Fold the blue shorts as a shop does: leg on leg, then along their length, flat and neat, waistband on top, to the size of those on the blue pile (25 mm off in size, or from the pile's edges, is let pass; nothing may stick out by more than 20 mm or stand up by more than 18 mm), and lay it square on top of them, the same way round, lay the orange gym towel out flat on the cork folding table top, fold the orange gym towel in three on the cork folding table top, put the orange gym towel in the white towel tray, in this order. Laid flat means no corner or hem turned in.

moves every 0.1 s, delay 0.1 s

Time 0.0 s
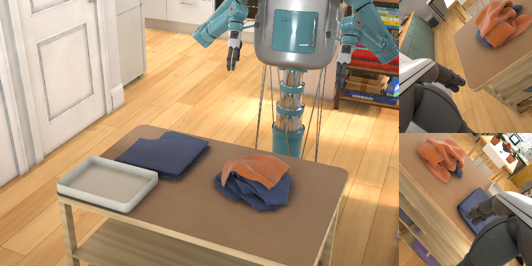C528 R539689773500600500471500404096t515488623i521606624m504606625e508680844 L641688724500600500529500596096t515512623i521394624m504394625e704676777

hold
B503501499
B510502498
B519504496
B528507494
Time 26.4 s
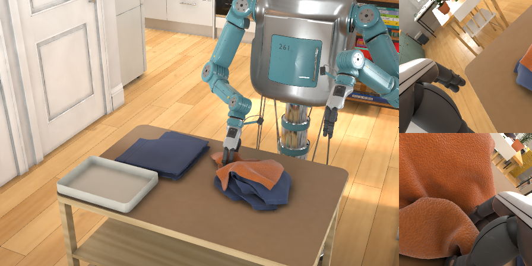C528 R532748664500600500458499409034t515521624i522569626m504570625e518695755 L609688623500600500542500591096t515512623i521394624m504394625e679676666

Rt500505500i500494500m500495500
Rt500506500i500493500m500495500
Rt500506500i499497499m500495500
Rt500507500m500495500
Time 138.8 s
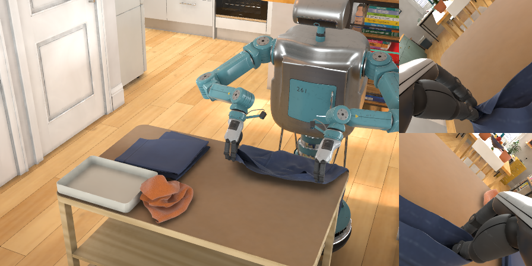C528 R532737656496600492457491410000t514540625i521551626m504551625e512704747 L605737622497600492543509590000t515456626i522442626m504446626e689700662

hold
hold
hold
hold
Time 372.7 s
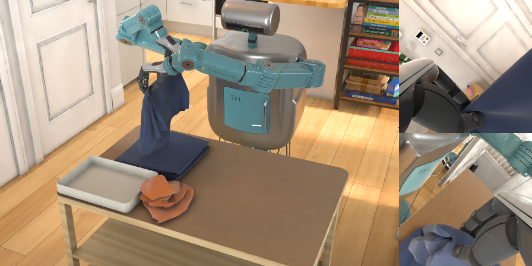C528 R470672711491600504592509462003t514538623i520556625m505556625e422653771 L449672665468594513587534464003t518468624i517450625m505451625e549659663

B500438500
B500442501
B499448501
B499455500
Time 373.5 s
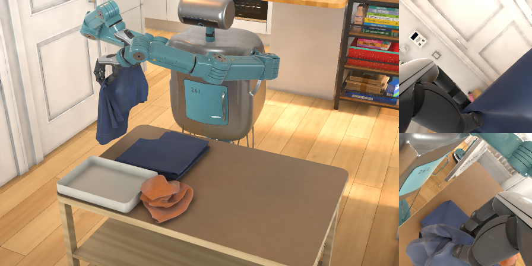C528 R435672727492600504592509462003t514538623i520556625m505556625e388653787 L414672681468594513587534464003t518468624i517450625m505451625e515659679

hold
hold
hold
hold
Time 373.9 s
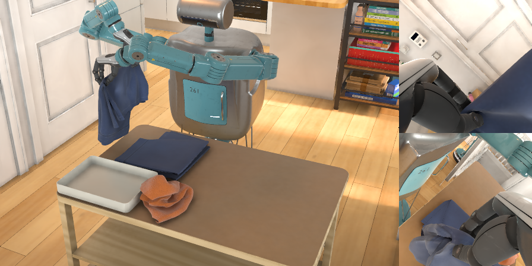C528 R435672727491600504592509462003t514538623i520556625m505556625e386653788 L414671681468594513587534464003t518468624i517450625m505451625e514659680

hold
hold
hold
hold
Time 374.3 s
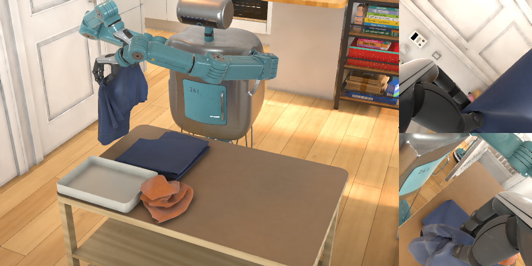C528 R435672727491600504592509462003t514538623i520556625m505556625e386653788 L414671681468594513587534464003t518468624i517450625m505451625e514659680

hold
hold
hold
hold
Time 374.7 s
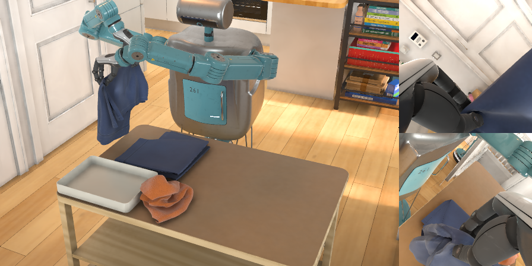C528 R435672727491600504592509462003t514538623i520556625m505556625e386653788 L414671681468594513587534464003t518468624i517450625m505451625e514659680

hold
hold
hold
hold
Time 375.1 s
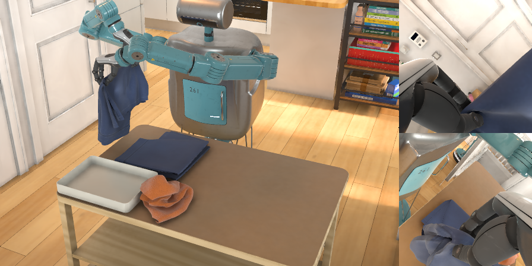C528 R435672727491600504592509462003t514538623i520556625m505556625e386653788 L414671681468594513587534464003t518468624i517450625m505451625e514659680

hold
hold
hold
hold
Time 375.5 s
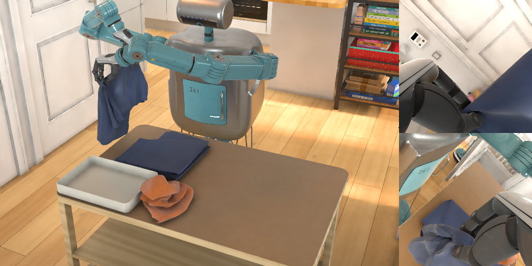C528 R435672727491600504592509462003t514538623i520556625m505556625e386653788 L414671681468594513587534464003t518468624i517450625m505451625e514659680

hold
hold
hold
hold
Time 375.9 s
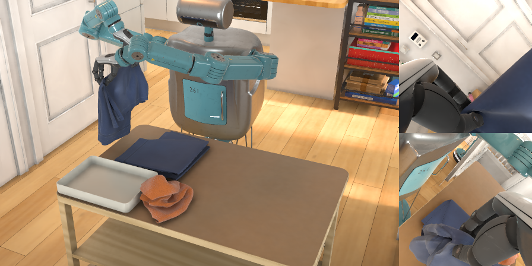C528 R435672727491600504592509462003t514538623i520556625m505556625e386653788 L414671681468594513587534464003t518468624i517450625m505451625e514659680

hold
hold
hold
hold
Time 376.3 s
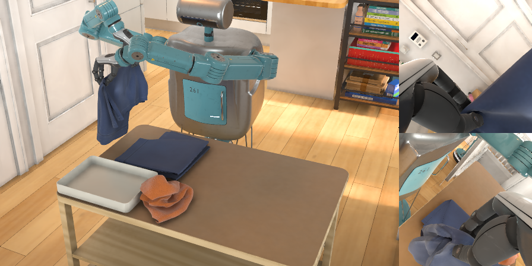C528 R435672727491600504592509462003t514538623i520556625m505556625e386653788 L414671681468594513587534464003t518468624i517450625m505451625e514659680

hold
hold
hold
hold
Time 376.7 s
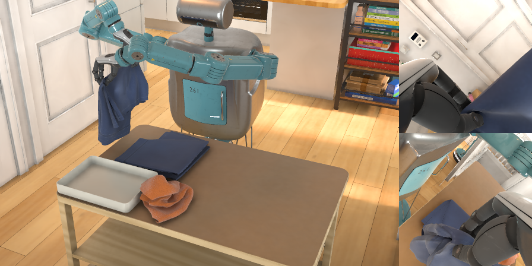C528 R435672727491600504592509462003t514538623i520556625m505556625e386653788 L414671681468594513587534464003t518468624i517450625m505451625e514659680

hold
hold
hold
hold
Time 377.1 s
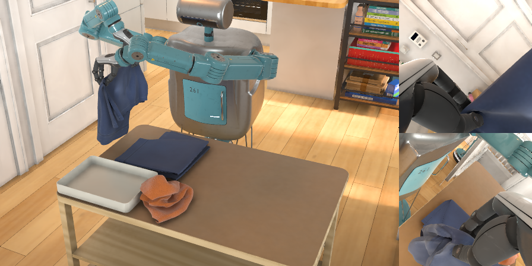C528 R435672727491600504592509462003t514538623i520556625m505556625e386653788 L414671681468594513587534464003t518468624i517450625m505451625e514659680

hold
hold
hold
hold
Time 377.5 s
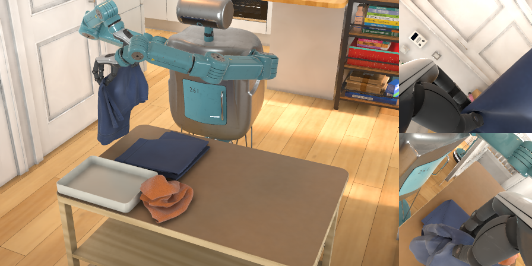C528 R435672727491600504592509462003t514538623i520556625m505556625e386653788 L414671681468594513587534464003t518468624i517450625m505451625e514659680

hold
hold
R498500501501500501500 L498500501501500501500
R495500503501500502500 L495500502501500503500
R492501504501501504500 L492501504502501505500
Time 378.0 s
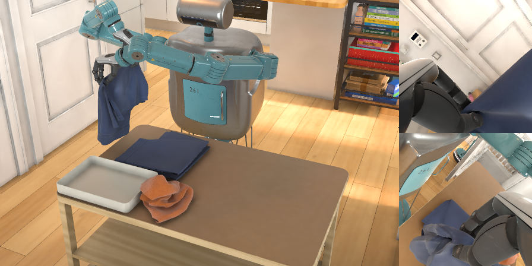C528 R434672728491599505592511462003t514538623i520556625m505556625e386653788 L413672682467594514586535464003t518468624i517450625m505451625e513659680

R490501505502501505500 L490502505503501506500e499504500
R488503506503501507500 L488504506503501508500e500505498
R487505506504501508500 L487505506504501509500e500508498
R487506506504502508500 L487507506505501510500e497512498
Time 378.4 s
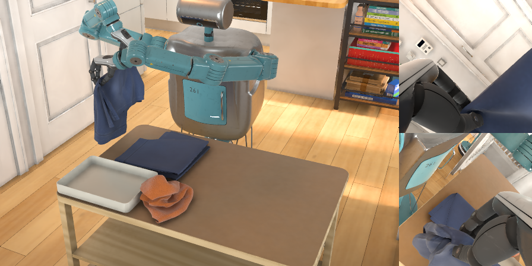C528 R429673730482598508590519461003t514537623i520556625m505556625e386653788 L408673684458589518582545464003t518468624i517449625m505451625e513662680

R488507506503502508500 L487508506504501510500e498514498
R490509506503501508500 L489510505504501510500e500515496
R492510505504501509500 L491512504504502509500e500516497
R493512503504501509500 L493513502504501509500e501517496
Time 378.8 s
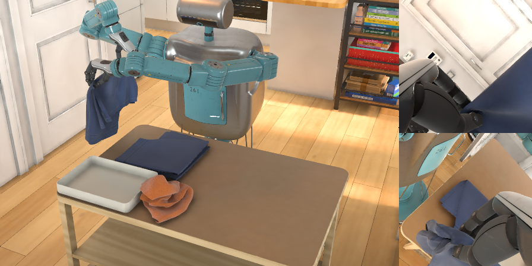C528 R424676733473595512587530461003t514537623i520556625m505556625e386654789 L403676687448582523575557466003t518468624i517449625m505451625e512667679

R494515503504501508500 L494515503503501507500e501518499
R495519503503500506500 L495519503502500505500e500516498
R496521502502500506500 L495522502502500504500t499480494
R497522501502500505500 L497523501502500503500
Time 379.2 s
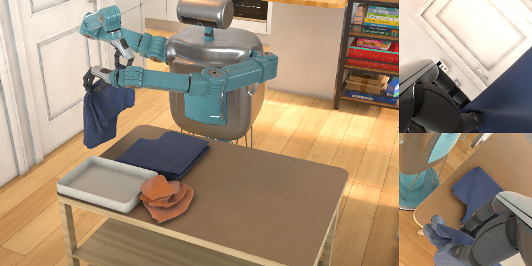C528 R421683734462591518582542462003t514537623i520555624m505556625e385655789 L400683688440575528568566468003t518468624i517449625m505451626e512676678

R498522501502500505500 L498522502
R499523501502500505500 L498522501501500502500
R499523501502500504500 L498523501501500503500i503516494m500507496
R500523500502500504500 L499523500
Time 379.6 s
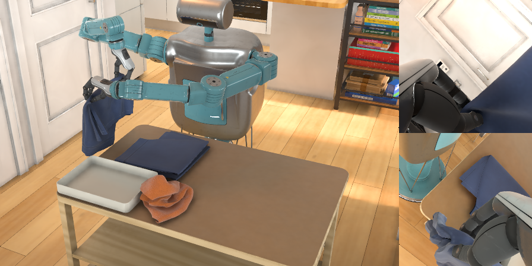C528 R420693735455587521579550463003t514537624i520555624m505556625e385657788 L398693688437572529565569470003t518467624i517448626m504451626e512684679

R500523500502500504500 L500523500501500501500t499480493e501511501
R502522500501500503500 L501522500
R503522499501500502500 L503522499500500501500
R504522499501500502500e499500497 L504523498
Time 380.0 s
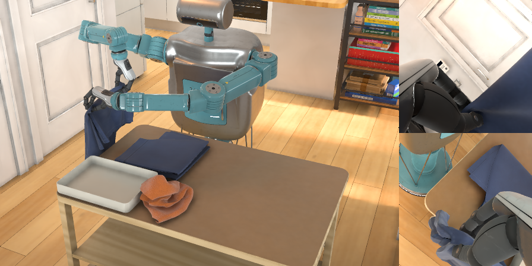C528 R420703735451584523576554464003t514537624i520555624m505556625e384660786 L398703689436571530564571470003t518468625i517449625m504451626e513690679

R505522498 L504522497
R505519498500500501500 L505518498
R505516498500500501500 L504515498
R504511498500500501500 L504512498
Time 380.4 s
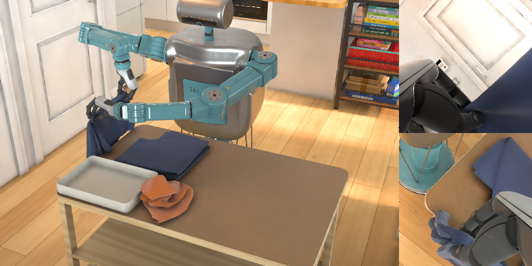C528 R421711734449583524575556465003t514537624i520555624m505556625e384660784 L400711688436570530564571470003t518468625i517449625m504451626e514694679

R503508499500500501500 L503508499
hold
hold
L500500500
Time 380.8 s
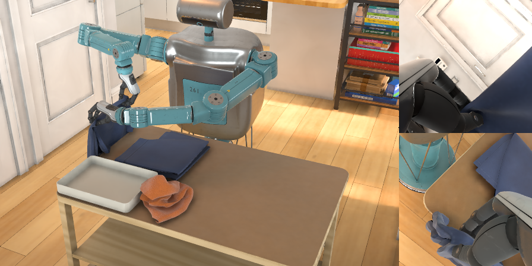C528 R422714733448582524574557465003t514537624i520555624m505556625e384660782 L401714687436570530564571470003t518468625i517449625m504451626e515696679

hold
hold
hold
hold
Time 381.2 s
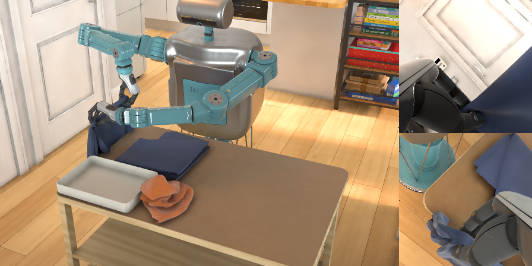C528 R422714733448582524574557465003t514537624i520555624m505556625e384660782 L401715687436570530564571470003t518468625i517449625m504451626e515696679

hold
R501499500
hold
hold
R500500500
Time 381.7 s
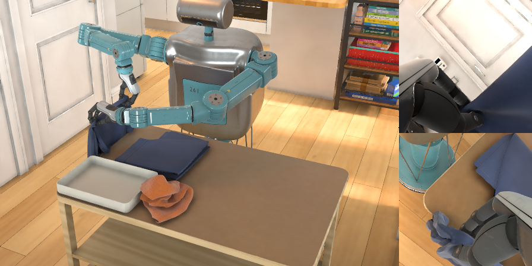C528 R423714733448582524574557465003t514537624i520555624m505556625e384660782 L401715687436570530564571470003t518468625i517449625m504451626e515696679

hold
hold
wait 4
R503500499 L503500499
R505500497 L505500497
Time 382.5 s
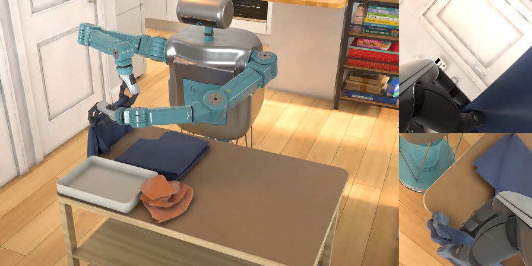C528 R423714733448582524574557465003t514537624i520555624m505556625e384660782 L401714687436570530564571470003t518468625i517449625m504451626e515696679

R509500496 L509501495
R511501495 L511501494
R514501494 L514501493
R517501492 L517501492e518501485
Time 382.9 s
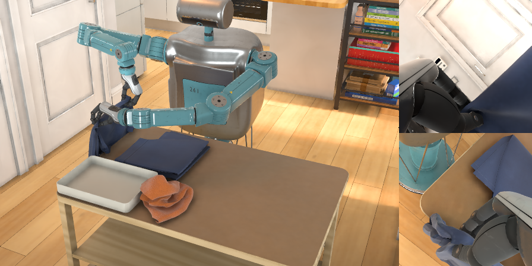C528 R426715731448582524574557465003t514537624i520555624m505556625e384658776 L405715685436571530564571470003t518468625i517449625m504451626e520698675

R518501492 L518501492
R518502492 L518501492
R518502492 L518502492
R517502492e508490479 L518502491
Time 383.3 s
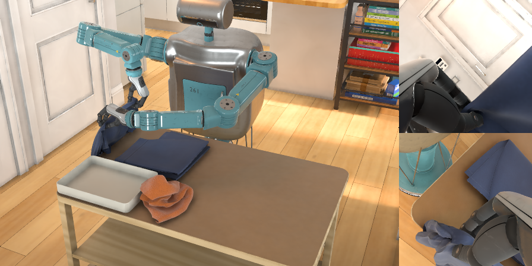C528 R433715728448582524574558465003t514537624i520555624m505556625e386655769 L411715682436570530564571470003t518468625i517449625m504451626e527699671

R517501492 L518501491
R518501492 L518501492
R518501492 L517502492
R518502492 L517502492
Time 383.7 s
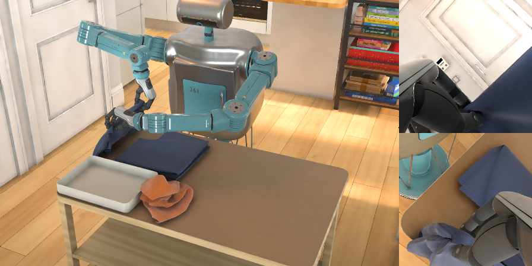C528 R441716724448582524574558465003t514537624i520555624m505556625e390651758 L420716678436570530564571470003t518468625i517449625m504451626e536701666

R518502492 L518501492
R518501492 L518501492e517498492
R517501492 L518501491e516498493
R517501492 L517501491e516501495
